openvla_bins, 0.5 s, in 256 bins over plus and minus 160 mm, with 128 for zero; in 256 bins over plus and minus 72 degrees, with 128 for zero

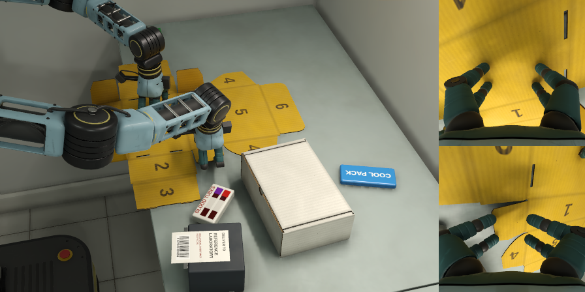R -31 14 1416, -6 47 88, -19 -87 46, 41, tips 19 -29 113, 19 28 112, -19 28 112, -19 -29 113. L -173 -86 1546, 1 74 68, 15 -67 73, 72, tips 19 45 131, 19 -43 131, -19 -44 131, -19 45 131. Base. Camera 1003, -1 -73 -68

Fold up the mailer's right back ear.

121 82 131 142 126 130 90 128 128 127 128 128 128 128 128 128 128 128 128 128 128 128 128 128 128 169 128 128 128 128 127 127 128 128 128 128 128 128 128 128 128
